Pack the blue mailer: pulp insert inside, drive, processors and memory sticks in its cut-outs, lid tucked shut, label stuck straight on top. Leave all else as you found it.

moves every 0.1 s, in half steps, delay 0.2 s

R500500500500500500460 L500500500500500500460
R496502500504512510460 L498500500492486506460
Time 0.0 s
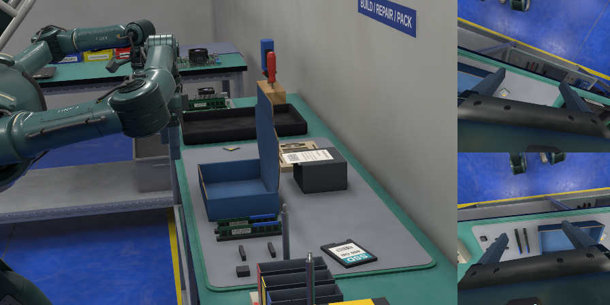C518 R462620640500600500476500597110e458578565 L440625734501600500475500597110e374582767

R492506502511530525460 L492502500481464515462
R488508505516548543460 L490502498469444526500
R488508507521560553460 L490500496462432532500
R490506506521566557466 L492498494458426536500
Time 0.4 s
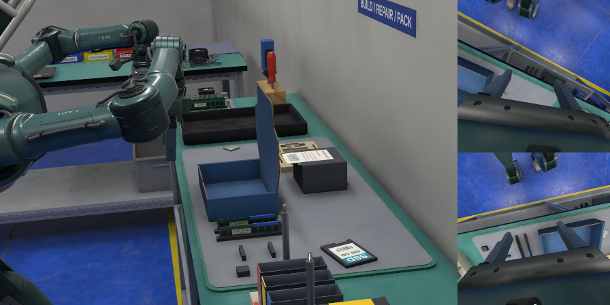C518 R461621640484598509496490599082e458581562 L439626734492599487454508588077e374583768

R494502504517568559500 L492496494456424538500
R498498504515568561500 L496494492456424540500e484512505
R504498504513568561500 L500492492456426540500
R510498504511568562500e477532449 L504490494456428542500
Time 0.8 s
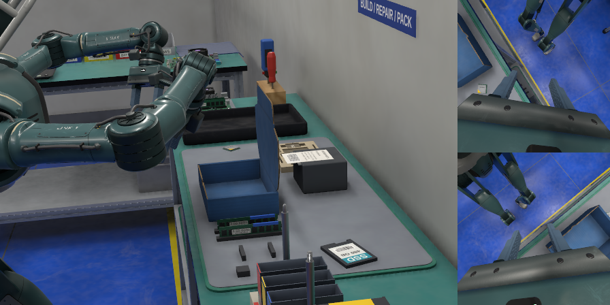C518 R460622641456582537548487587048e456591552 L437625733484585449412511547066e372586768

R514498503509568562500 L506492496454430544500
R518498503507568562500 L512494499454432546500
R520498503507568562500 L514494503452432548500e468512504
R522498503507568562500 L516494507452434550500
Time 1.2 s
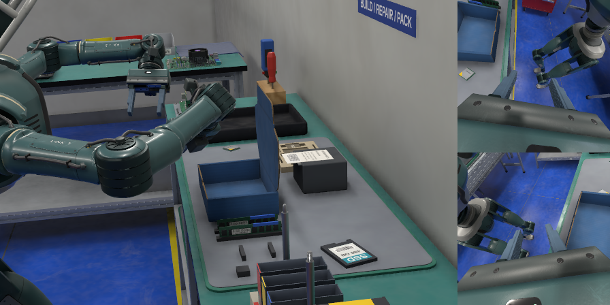C518 R463621642450556566584513552048e451598541 L439623732495559419401487497066e367591769

R524500503507568562500 L519494513452436550500
R526502505509566562500 L523498519450438550500
R526502505511566564500 L525500525448438551500
R524500505511566564500 L529502529448438553500
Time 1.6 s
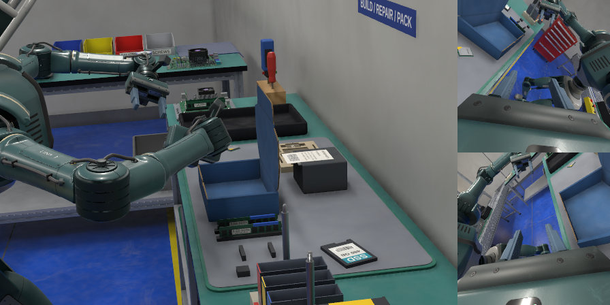C518 R468621643469532590585552511048e442603531 L443622734520529407423446466066e360593770

R522500503513564563500 L532504535448440553500
R522498503515564563500 L534506540446440551500
R522498501515564565500 L538508546446440551500
R522498497515564565500 L540510550446440551500
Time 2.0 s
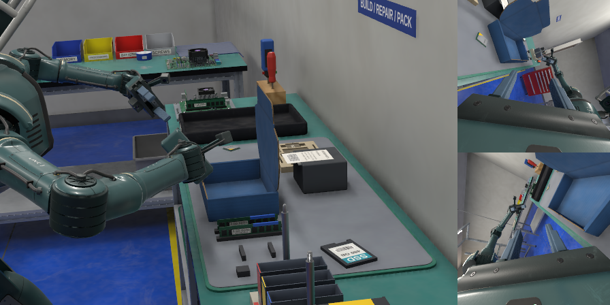C518 R473621643503516599550585485048e434605523 L450623742553509416466411469066e351596770

R522500493515564565500 L541514554446440549500
R523506487511564566500e504468498 L539520556444440547500
R523512479507564566500 L539522558442440547500
R523520471503564568500 L535526560442440547500
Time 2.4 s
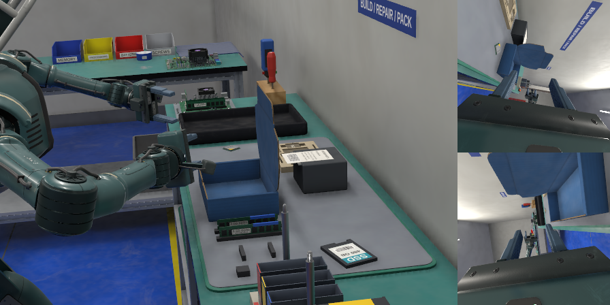C518 R477621642540516590496599484048e433600521 L458625753582505443508400503066e344596769

R520522465501562568500 L531530559442440545500
R518522459497562568500 L525534559442438543500
R514520453495562568500 L521536555444436543500
R503516448493562568500 L517536553444436541500
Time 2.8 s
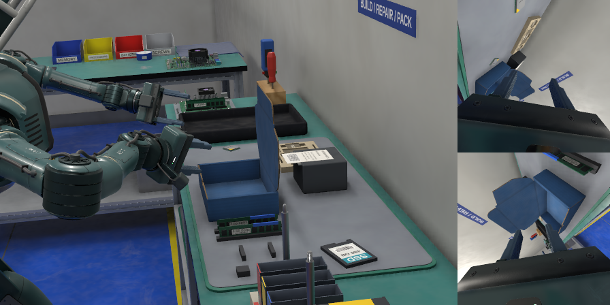C518 R481626635562541566445584499048e436595524 L465631765596518479526419552066e342596769

R493512442493562568500 L510536550444434537500
R481506437493564568500 L504536548444432535500
R467500432495566568500e507464514 L502532544443430531500
R452496428495568564500e500466506 L500528538443428529500
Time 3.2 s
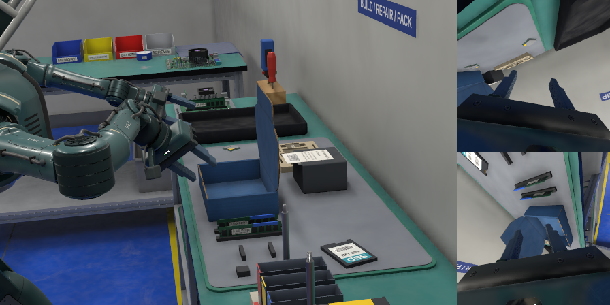C518 R480628623557574536418549529048e440589528 L468639775590542511510455589066e346596770

R440494427495568562500e494474500 L496526532445426527500
R436492429493568558500e492482494 L493520528449424524500
R437492433493564552500e487492489 L493520522451422522500
R443492445494554542500e485494489 L493516518451420518500
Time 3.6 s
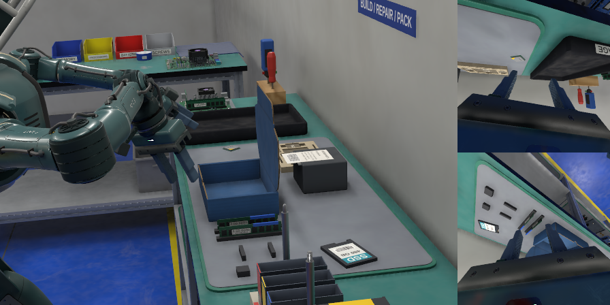C518 R468627608530595512428514567048e439583528 L468644782568567531465492593066e356595770

R454494456494542532500 L493514512453420516500
R464496466495534526500 L492512504455418516500
R469498471495528522500 L494512498455418516500
R479498479497520514500 L496512492457416516500
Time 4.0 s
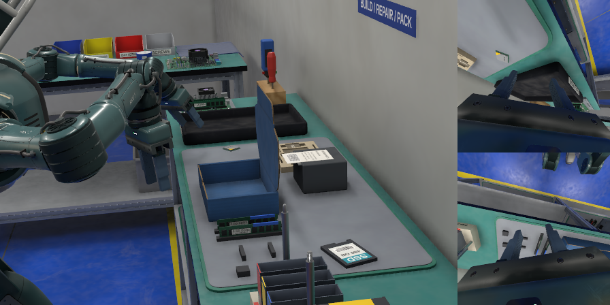C518 R457625598507600502451502587048e436582525 L466648785538586534419513557066e370595769

R490498490498510506500 L495512488459416516500
L497510484463422514500
L501508484469432512500e549500480
L503508486474444509500e541498482
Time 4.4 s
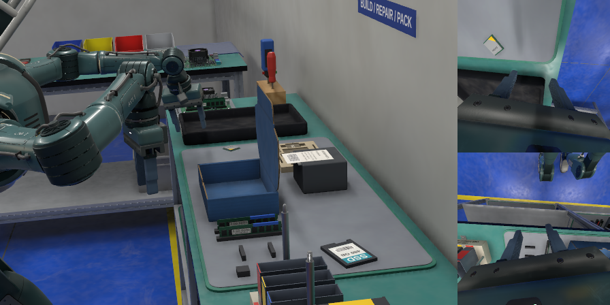C518 R454625596500600500460500592048e435583524 L466650783512597519401512498066e385595765

L504506490480456507500
L502506492484464505500
L504504492486468505500
L504504494490478502500
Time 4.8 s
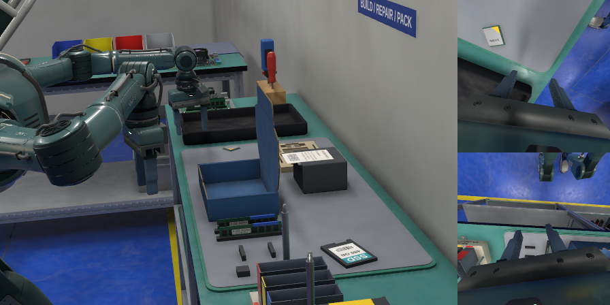C518 R455625596500600500460500591048e435582524 L466652780502600505407503462066e392596762

hold
hold
L500500500500500500500
B502501495
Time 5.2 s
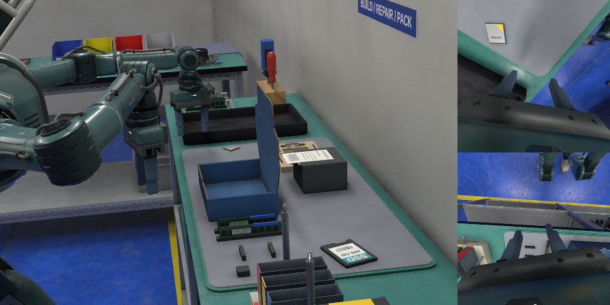C518 R455625596500600500460500591048e435582524 L467652779500600500412500453066e394596761

B509505483
B517510466
B525514450
R502502502 B531517438
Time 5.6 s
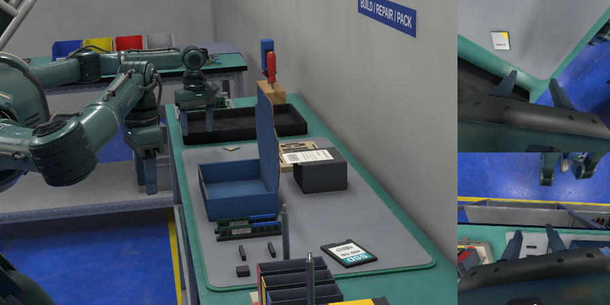C518 R455625594501600500464500593048e432582523 L476652776500600500410500457066e403596762

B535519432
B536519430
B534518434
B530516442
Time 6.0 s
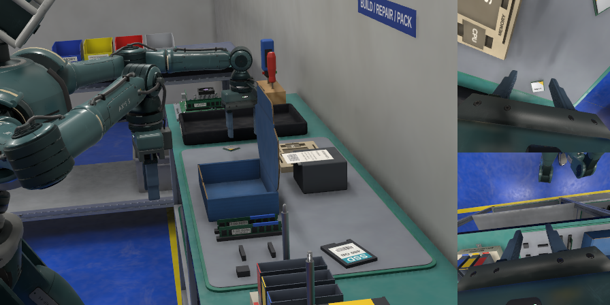C518 R458625587500600500482500598048e422583521 L513652762500600500403500475066e438596761

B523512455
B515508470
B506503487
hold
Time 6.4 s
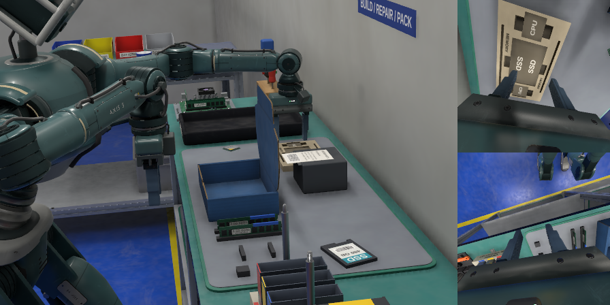C518 R460625581500600500496500600048e414583521 L539653747500600500401500489066e464596756

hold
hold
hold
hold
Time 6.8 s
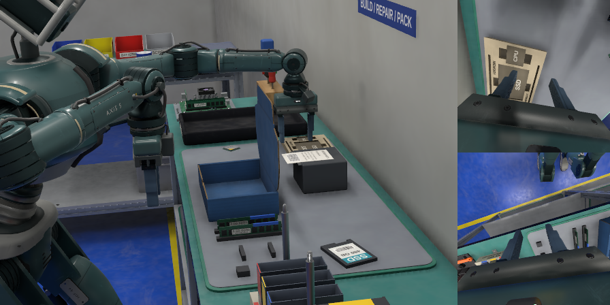C518 R459625580500600500497500600048e414582521 L539652746500600500401500489066e464596756

hold
B499502497
B497508487
B494516474
B491524461
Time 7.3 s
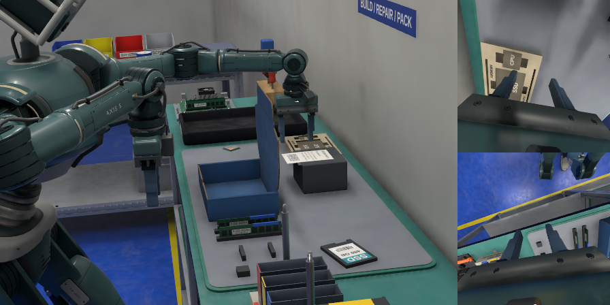C518 R458625580500600500498500600048e412582522 L540652745500600500400500491066e465596756

B488529453
B487532448
B488532448
B490529453
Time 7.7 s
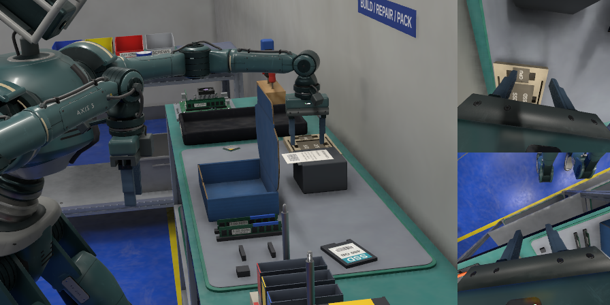C518 R445625584500600500511500599048e392583531 L548652736500600500400500504066e476596757

B491523461
B494516473
B497508487
hold
